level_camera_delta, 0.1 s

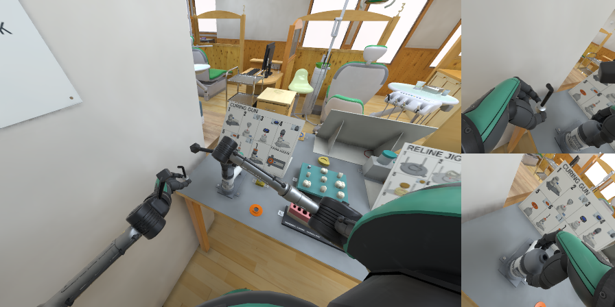R -9 471 442, 0 100 0, 21 0 98, 55, tips 15 12 125, 24 82 126, 7 81 125, -10 40 66, -22 39 59. L -163 432 359, 50 57 65, 79 1 -62, 9, tips 15 -30 124, 15 -65 125, 7 -45 65, -10 -42 58, -22 -41 53. Base. Head -20 40. Camera 611, 0 65 76, 100 0 0

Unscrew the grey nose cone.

R499499499501533499493t500504500i500496500m500495500r500500500l501500499 L500500500500500500491t500493499i501506499m500500500r500500500l500500500 B500500500
